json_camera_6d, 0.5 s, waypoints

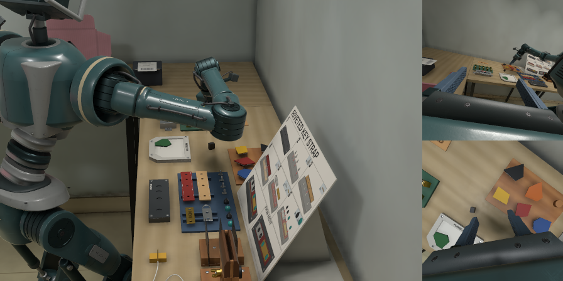R 35 -45 1968, 22 78 59, 79 21 -58, 64. L -587 -312 2169, 100 9 -2, -6 38 -92, 110. Base. Camera 882, 1 -91 -41
{"right": {"position": [0.035, -0.045, 1.968], "rotation": [0.576, -0.591, 0.565, 0.787, 0.214, -0.579], "gripper": 0.064}, "left": {"position": [-0.587, -0.312, 2.169], "rotation": [0.078, -0.919, -0.386, -0.055, 0.382, -0.922], "gripper": 0.110}, "base": [0.000, 0.000, 0.000]}

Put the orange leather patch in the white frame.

{"right": {"position": [0.159, 0.007, 1.932], "rotation": [0.611, -0.326, 0.721, 0.792, 0.260, -0.553], "gripper": 0.064}, "left": {"position": [-0.587, -0.312, 2.169], "rotation": [0.079, -0.919, -0.386, -0.055, 0.382, -0.922], "gripper": 0.110}, "base": [0.000, 0.000, 0.000]}
